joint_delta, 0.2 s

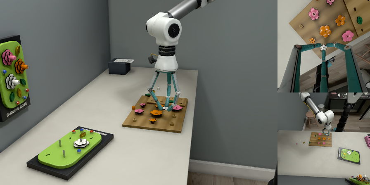R joints 92 65 -119 110 -100 64 21, 401 -290 847, 0 0 -100, -89 -45 0, 22, tips 0 -17 199, 14 9 199, -16 9 200. Torso joints 424. Base. Camera 243 655 1260, 25 -90 -35, -96 -27 -1

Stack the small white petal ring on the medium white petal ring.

R504395513444537505499485t500504500i494498499m507496498 B500500500
